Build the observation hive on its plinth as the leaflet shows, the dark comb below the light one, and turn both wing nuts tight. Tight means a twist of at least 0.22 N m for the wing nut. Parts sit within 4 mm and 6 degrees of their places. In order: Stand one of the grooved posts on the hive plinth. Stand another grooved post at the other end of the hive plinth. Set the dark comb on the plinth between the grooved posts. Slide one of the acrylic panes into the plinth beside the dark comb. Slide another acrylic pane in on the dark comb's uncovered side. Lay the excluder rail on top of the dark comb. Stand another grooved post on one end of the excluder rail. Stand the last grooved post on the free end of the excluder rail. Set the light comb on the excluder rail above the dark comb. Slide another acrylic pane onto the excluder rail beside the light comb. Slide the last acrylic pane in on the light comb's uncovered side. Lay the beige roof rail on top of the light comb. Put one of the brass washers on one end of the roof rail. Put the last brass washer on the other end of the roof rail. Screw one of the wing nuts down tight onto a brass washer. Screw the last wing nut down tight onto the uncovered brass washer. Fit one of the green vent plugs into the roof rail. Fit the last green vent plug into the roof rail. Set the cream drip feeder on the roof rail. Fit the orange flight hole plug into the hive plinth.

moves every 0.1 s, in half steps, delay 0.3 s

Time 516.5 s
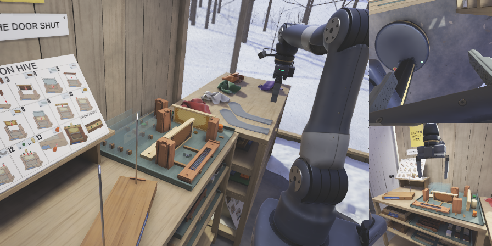C526 R598577486500600499534501594110e600507402

hold
B502496498
B507485494
B513471489
B517459484
R500502506 B520452480
B522449479
B521452481
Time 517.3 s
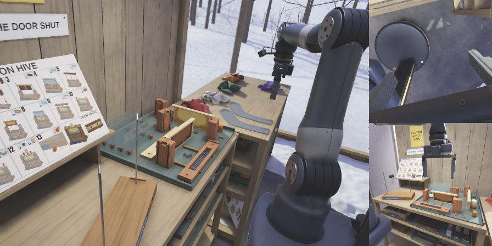C526 R600577495500600500536500593110e599507410

B518458483
B513469487
B507483493
hold
hold
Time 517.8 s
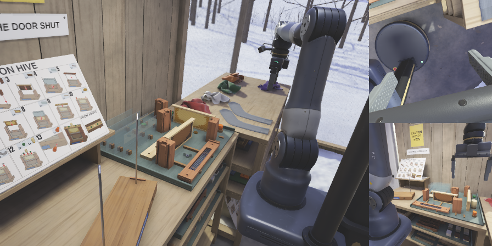C526 R607577525500600499543501590110e601507439

hold
hold
R500500500
B505501500
B511502501
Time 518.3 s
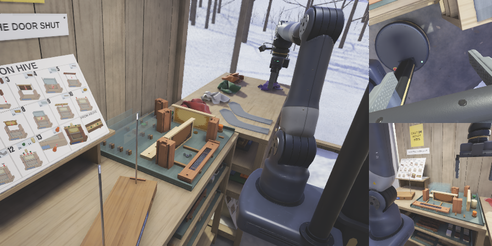C526 R608577527500600499543501590110e601507443

B512501501
hold
hold
hold
hold
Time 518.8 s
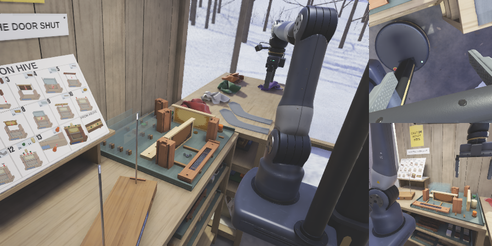C526 R604577528500600499543501590110e598507444

hold
R484506492499506497500
R464516481496514492500
R438526470494526487500
R417536458489538483476
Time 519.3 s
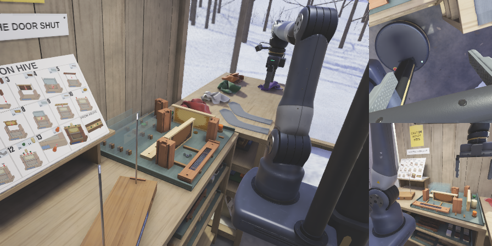C526 R604577528500600499544501590110e598507445

R403540451485546482500
R394544446483550483500
R390546445480550485500
R390544445477550486500
R388544444475552487500
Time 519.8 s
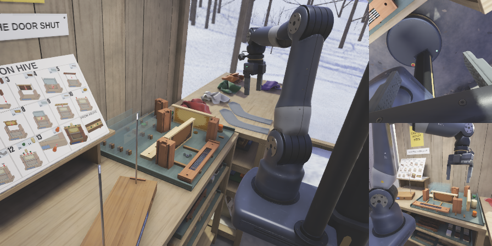C526 R583586517513598487571500571092e593507444

R384544443474554491500
R383544442473554493500
R383542442472552496500
R384542445473552499500
R383542446474552502500
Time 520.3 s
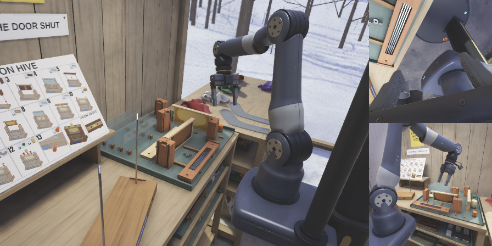C526 R552598502513591460596499529086e582511455

R379542447473552505500
R381542448472552507500
R387542452473550510500
R401540457477546511500
R426534468484536509500
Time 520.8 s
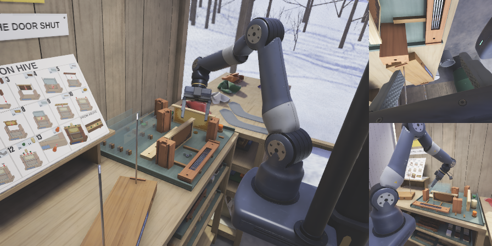C526 R520610486489577437598499481086e569518465

R456526480491524507500
R481514493
hold
R500498500499502502500
R502498501
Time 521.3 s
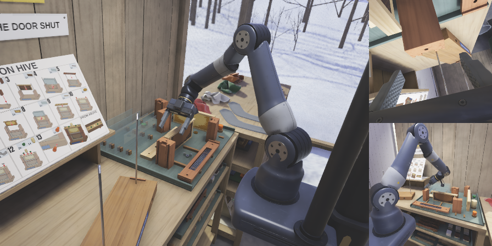C526 R500620477464566433588499452086e561524469

R500502500
R498516493
R495534485
R490552480
R487560476
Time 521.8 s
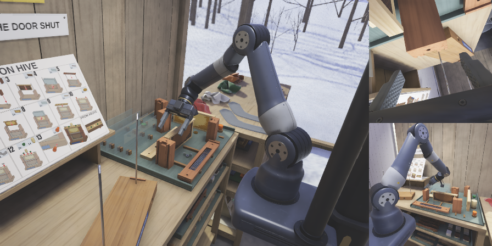C526 R499621477463565434587499451086e561524469

R491548482502498501500
R496528488
R500512494
hold
hold
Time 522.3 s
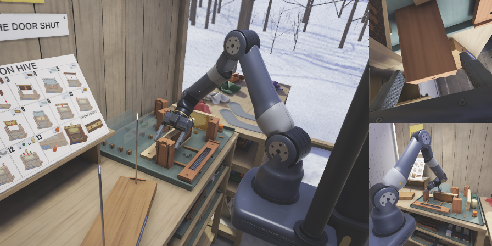C526 R497634472464565434588500452086e555529472

R500498500500500500460
R500498500500500500460
R502500501500500500460
R503500499500500500460
R503498499500500500460
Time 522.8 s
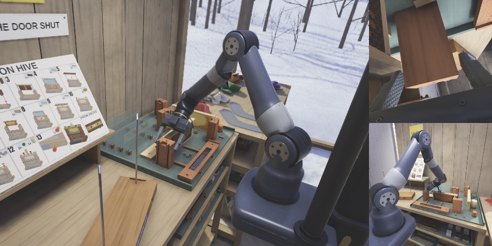C526 R496635472463565434588500452079e554530472

R500498500500500500490
R500498500500500500490
R503498499500500500490
R503498499
hold
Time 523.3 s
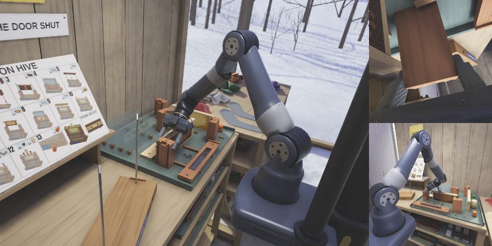C526 R496635472464565434588500452066e554530472

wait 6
R503496499
hold
hold
R502500501
R502496501
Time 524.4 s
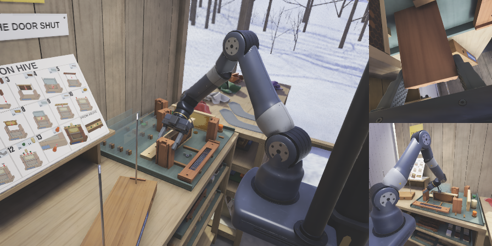C526 R496635472464566434587500452066e554530472

R502480501
R503458499
R501426496499498502500
R500398494499494502500
R495380485500492500500
R490378475500490500500
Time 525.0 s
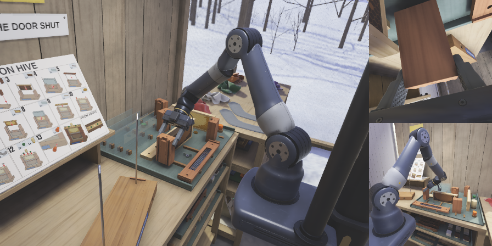C526 R497628472464566434588500452066e556527470

R485378463499490502500
R482380455497490501500
R476384447498488499500
R472388441500488500500
R470394434499488502500
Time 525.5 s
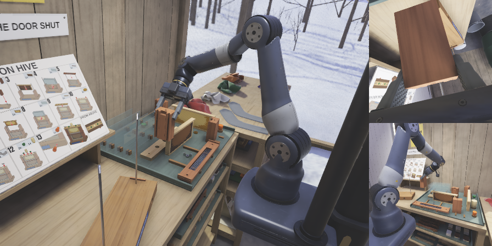C526 R494596465469565431591500459066e565516457

R469398430497486501500
R465404424497482501500
R461410418499480502500
R461426417499480502500
R464442422497482501500
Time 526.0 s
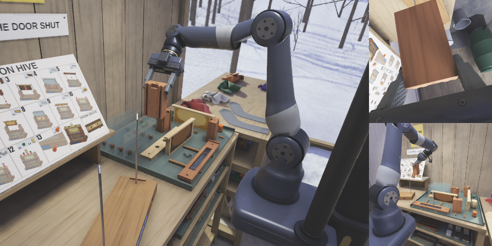C526 R485567448478566428596500471066e568512446

R472464440497486501500
R483484462499490502500
R495506483
R501520498
R504516501498500499500
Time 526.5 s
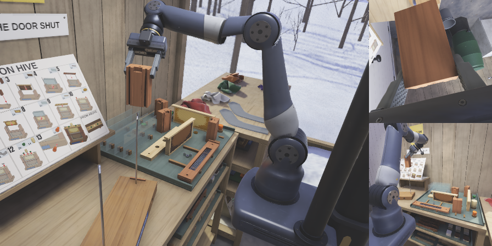C526 R475551428490565425599500487066e561514441

hold
R502500501
hold
hold
R503504503502498501500
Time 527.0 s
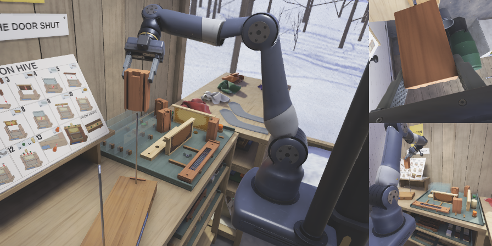C526 R475554427491565424599500488066e560515441

R503510503
R503512503
R502510501
R502510501
R502510501
R504508501
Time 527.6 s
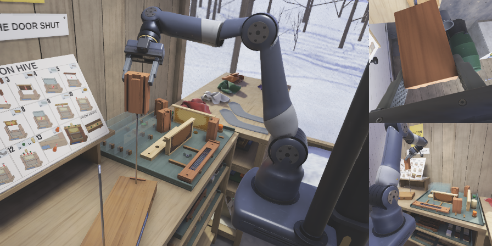C526 R475557427492566425599501489066e559515441

R504506501
hold
R502500501
hold
hold
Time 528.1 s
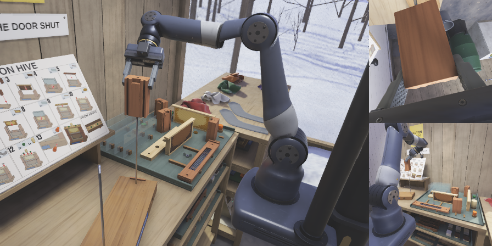C526 R475560427492565425599500489066e559515441

R503514499
R503532497
R503546499
R503556499
R503570499
R503580499
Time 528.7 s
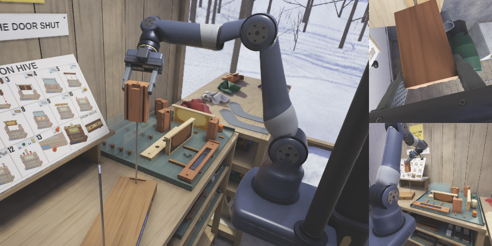C526 R475565427492566425599501489066e559515441

R503582499
R503582499
R503584499
R503584499
R503584499
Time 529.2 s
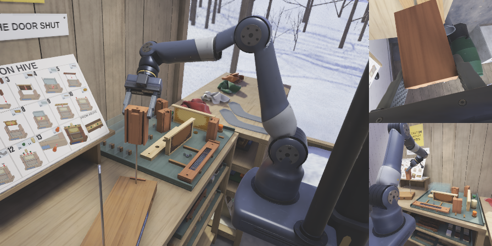C526 R475585427492565425599501489066e555517443

R503582499
R503582499
R502582501
R502568501
R503554499
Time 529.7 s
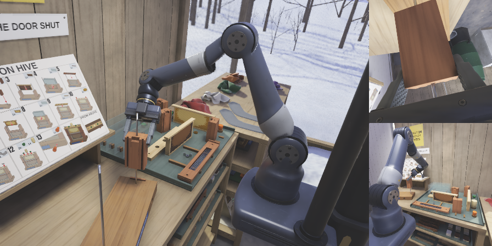C526 R475609427492565425599501489066e547522446

R502536501
R502522501
R501514503
R503508503
hold
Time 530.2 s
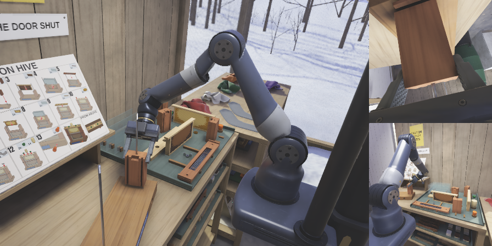C526 R475625427492565425599500489066e539529449

R504500501500500500516
hold
hold
hold
hold
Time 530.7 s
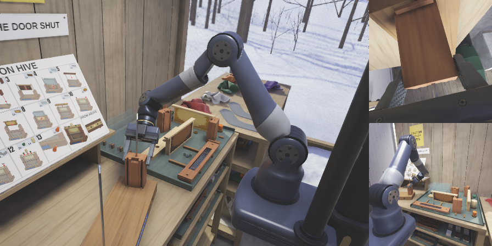C526 R475627427491565425599500489074e538530449

hold
R502482507
R502466518
R506456525500502500500
R505452527500504500500
R505464529500508500500
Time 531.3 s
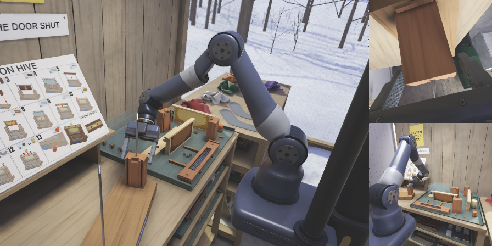C526 R475624428492565425599500489082e539530449

R505480534498516499500
R507490551497530501500
R508492573497542501504
R512494593497552501500
R514498605497558503500
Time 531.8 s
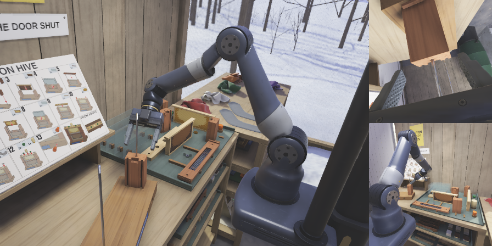C526 R476616437484565426598500479082e545526451

R515500609497560503500
R514500611497562501500
R516502612497560501500
R517502614499560504500
R517502616499562504500
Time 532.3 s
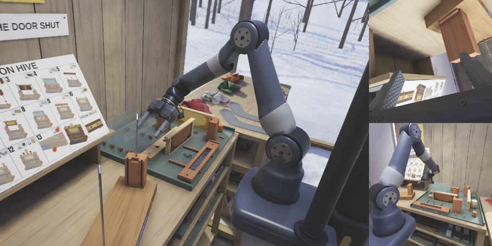C526 R479615464447562442574500433086e557521458

R518500612499562504500
R519500615499562504500
R522500618501562504500
R522502618501562503500
R523502616501562503500
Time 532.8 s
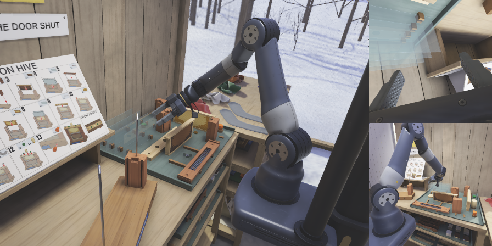C526 R484616496422559480525499403086e566519463

R523502616502562505500
R525502617503562503500
R522506607503558503500
R517508591503550503500
R509512565502538501500
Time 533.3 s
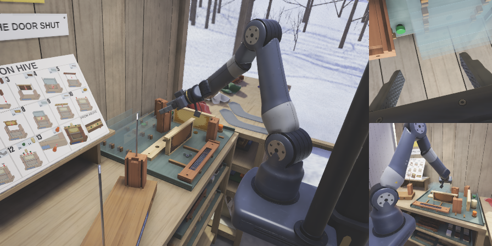C526 R490617529422556528466499406086e568519466

R503512541502526501500
R498508518502512501500
hold
hold
hold
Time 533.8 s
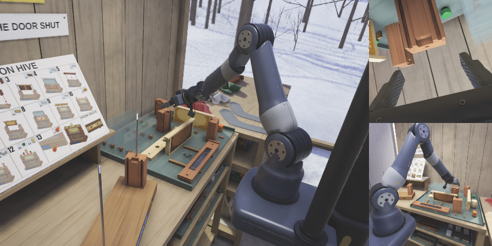C526 R494620547436555554435500424086e564523471

hold
hold
hold
R501498498
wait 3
R494514504
R485534512
R479552518
R476558519
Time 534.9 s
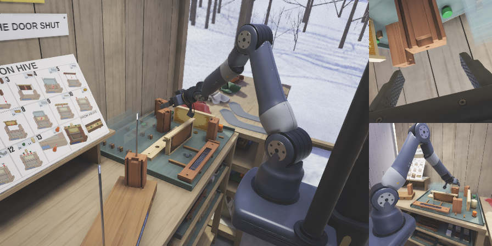C526 R493620548437555555435500424086e564524471

R480546514
R488526509
R497510503
hold
hold
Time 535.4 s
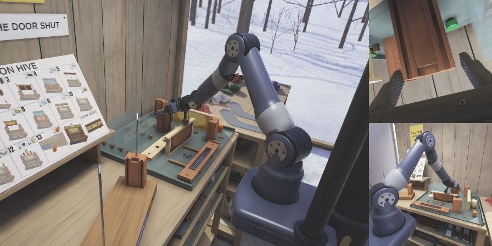C526 R488633552437555555435500424086e557533479

R503498499500500500460
R503498499500500500460
R502498501500500500460
R500498500500500500460
R501500498500500500460
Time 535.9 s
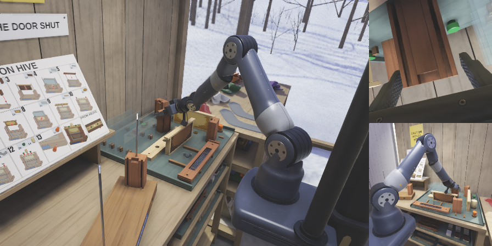C526 R487634552437555555435500424081e556534480

R501500498500500500490
R501500498499500502490
R501500498500500500490
R501500498500500500500
hold
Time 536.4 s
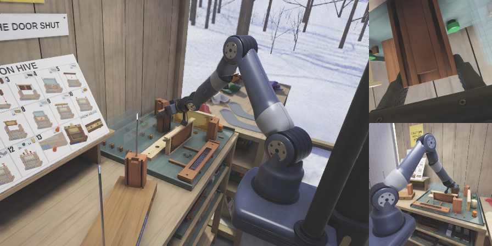C526 R487634552437555555435500424066e556534480

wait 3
R501480498
R501460498500498500500
R501440498500494500500
R501428498499490502500
R502422494499488502500
R501422490500488500500
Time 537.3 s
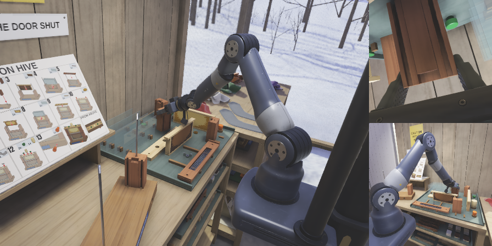C526 R487630552436555554435500424066e557532478

R500414481502484501500
R500406468500480500500
R506400447500476500500
R509402425500470500500
R510412404500466500500
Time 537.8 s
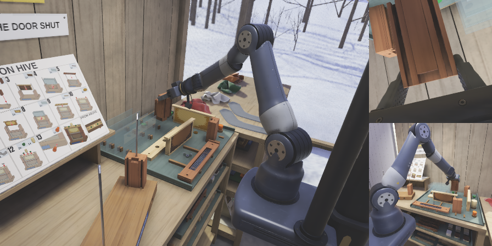C526 R487609550430554546445500417066e566523470

R511428389500466500500
R512446375500466500500
R512462369500466500500
R515472367500466500500
R515474365500466500500
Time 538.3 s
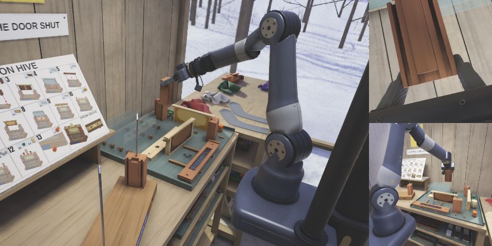C526 R489585529420555526469500405066e578511453

R515474365498468499500
R515474367497468501500
R513476367499466502500
R511474364500464500500
R506474367500464500500
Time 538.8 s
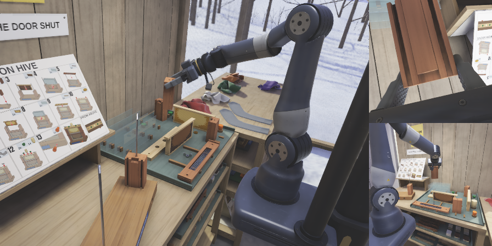C526 R493577492417555501499500400066e590506434

R501472365499464502500
R492472366497462501500
R487472368498460499500
R480472368500460500500
R473472370499460502500
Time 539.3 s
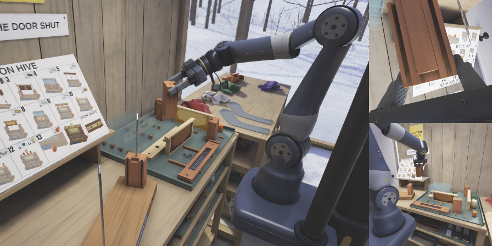C526 R495570456420555475530500405066e603506421

R466470372497458501500
R461470374497456501500
R458472377499458502500
R456472377499458502500
R459472375497456501500
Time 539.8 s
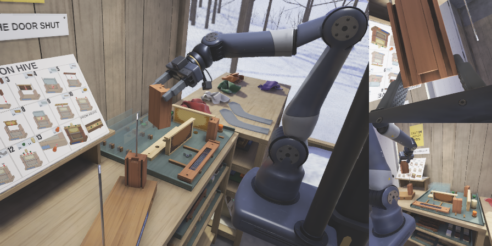C526 R489562420435556448563500422066e604506424

R459470375497456501500
R458472377497458501500
R461474381497458501500
R462476389497460501500
R467480401497464501500
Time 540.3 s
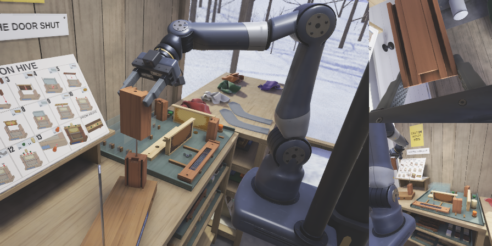C526 R478555387461556427588500453066e584506427

R477490426497472501500
R488500456497482501500
R498512480497492501500
R502520494497496501500
R502514501
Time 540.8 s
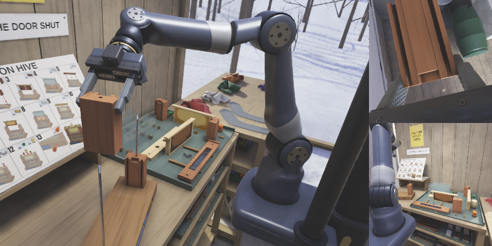C526 R468550359488556418599500485066e559514421

R501504503
hold
hold
hold
hold
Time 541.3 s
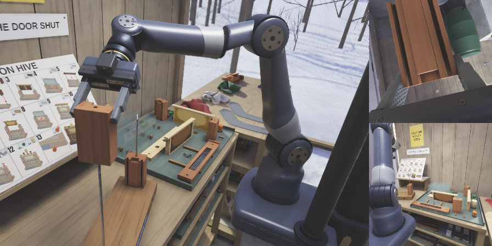C526 R467554356491555417599500490066e556515420

R503498503
R505498504
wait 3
R501504503
R503510503
R503512503
R501508503
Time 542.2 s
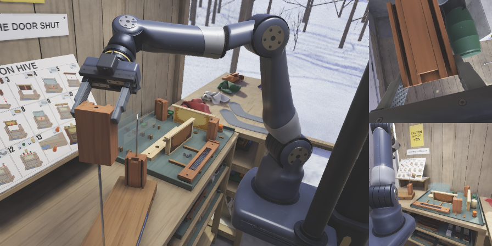C526 R468554357491555417599500490066e556515420

R502508501
R504508501
R503508503
R503506503
R501504503
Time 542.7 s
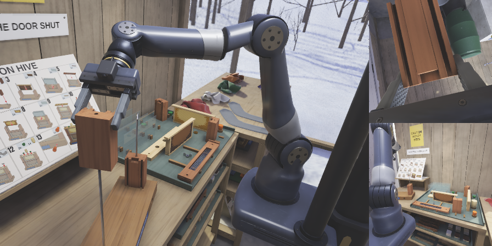C526 R467557357491555417599500490066e556515420

hold
R504498501
hold
R504500501
R503512503
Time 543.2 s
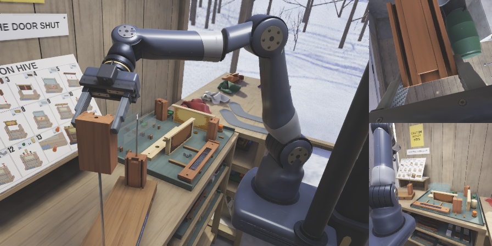C526 R467559357491555417599500490066e556515420

R503528503
R502546505
R501558504
R501570503
R504578501
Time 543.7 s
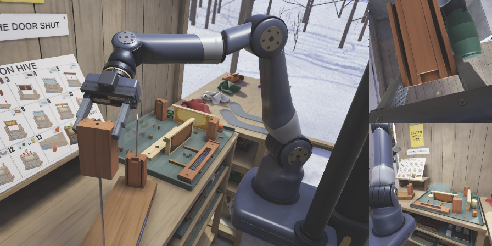C526 R468564357491555417599500489066e555516420

R504582501
R503582503
R503582503
R503580503
R501582503
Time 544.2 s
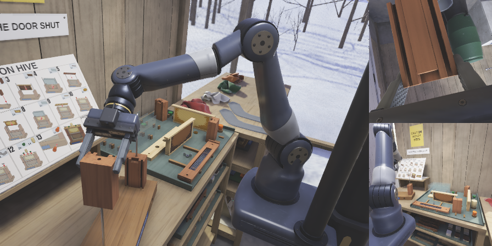C526 R468585357491555417599500490066e550518419

R502582501
R504584501
R503580503
R503566503
R502552501
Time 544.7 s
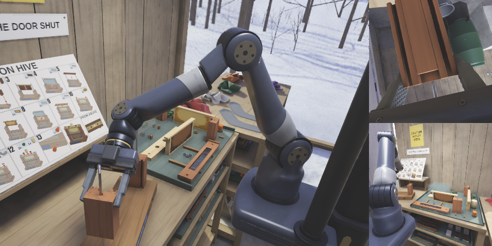C526 R468608357491555417599500490066e541525418

R502536501
R502524501
R503512499
R503508499
hold
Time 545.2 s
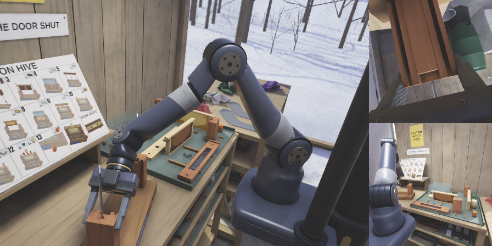C526 R468624357491555417599500489066e533532416

R502502501500500500516
hold
hold
hold
hold
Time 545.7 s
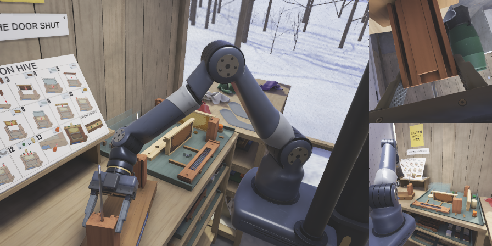C526 R468626357491555417599500489073e532533416

hold
R504482512
R505466521
R505452527
R506438532503500499500
R507418530507502498500
